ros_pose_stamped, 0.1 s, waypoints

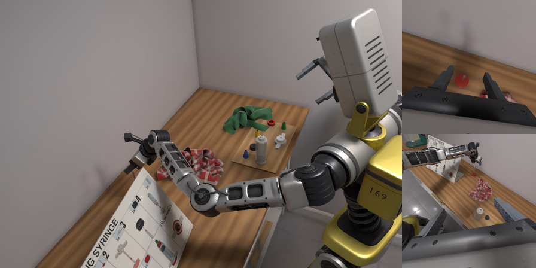R 291 -94 407, 42 71 -57, 91 -29 30, 110. L 673 432 160, 59 30 -74, 46 -89 0, 68. Base. Camera -256 816 1036, 62 -48 -62, -66 -75 -8
right_pose: {position: {x: 0.2912, y: -0.0935, z: 0.4074}, orientation: {x: -0.672, y: -0.576, z: -0.441, w: 0.151}}
right_gripper: {position: 0.1100}
left_pose: {position: {x: 0.6727, y: 0.4324, z: 0.1598}, orientation: {x: -0.907, y: -0.221, z: -0.348, w: 0.083}}
left_gripper: {position: 0.0681}
base: {forward: 0.0000, left: 0.0000, turn_left: 0.000}

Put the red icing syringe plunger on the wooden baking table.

right_pose: {position: {x: 0.2908, y: -0.0935, z: 0.4075}, orientation: {x: -0.672, y: -0.576, z: -0.441, w: 0.152}}
left_pose: {position: {x: 0.6759, y: 0.4415, z: 0.1548}, orientation: {x: -0.903, y: -0.234, z: -0.347, w: 0.092}}
